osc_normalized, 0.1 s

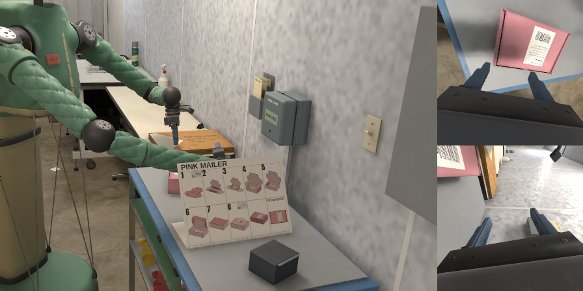R 841 189 181, -40 92 0, -24 -11 96, 80. L 605 242 185, 20 -10 -97, 39 -90 18, 80. Base. Camera 1493 -1658 893, -32 89 -33, 93 36 6

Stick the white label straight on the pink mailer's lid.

done
